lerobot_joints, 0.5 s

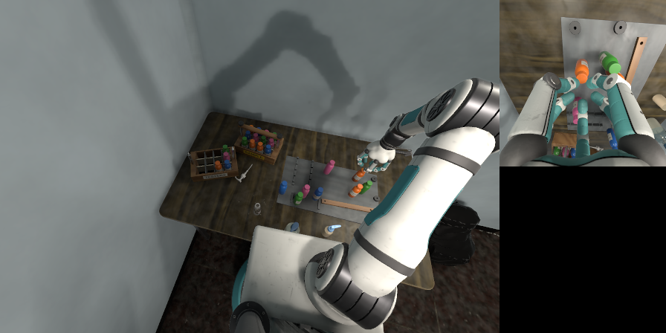R joints 23 44 95 0 41 -149, 581 -223 150, -1 1 -100, -58 81 1, 29, tips 0 -22 147, 22 -7 146, 13 18 146, -13 18 146, -22 -7 147. Torso joints 742. Base. Camera 9 198 923, 51 10 -86, 20 -98 0
{"j1.pos": 23.3, "j2.pos": 44.4, "j3.pos": 95.1, "j4.pos": 0.4, "j5.pos": 40.9, "j6.pos": -149.3, "grip.pos": 18, "thumb_x.pos": 0.0, "thumb_y.pos": -22.5, "thumb_z.pos": 146.6, "index_x.pos": 21.6, "index_y.pos": -6.8, "index_z.pos": 146.4, "middle_x.pos": 13.0, "middle_y.pos": 18.2, "middle_z.pos": 146.4, "ring_x.pos": -13.2, "ring_y.pos": 17.8, "ring_z.pos": 146.3, "little_x.pos": -21.7, "little_y.pos": -7.0, "little_z.pos": 146.9, "t1.pos": 742.3, "forward.pos": 0.0, "left.pos": 0.0, "turn_left.pos": 0.0}

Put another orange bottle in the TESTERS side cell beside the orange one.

{"j1.pos": 23.9, "j2.pos": 45.5, "j3.pos": 94.6, "j4.pos": 0.1, "j5.pos": 39.7, "j6.pos": -149.9, "grip.pos": 18, "thumb_x.pos": 0.0, "thumb_y.pos": -22.7, "thumb_z.pos": 146.7, "index_x.pos": 21.7, "index_y.pos": -6.8, "index_z.pos": 146.3, "middle_x.pos": 13.2, "middle_y.pos": 18.2, "middle_z.pos": 146.4, "ring_x.pos": -13.2, "ring_y.pos": 18.0, "ring_z.pos": 146.3, "little_x.pos": -21.6, "little_y.pos": -6.9, "little_z.pos": 146.9, "t1.pos": 742.3, "forward.pos": 0.0, "left.pos": -0.1, "turn_left.pos": 0.0}
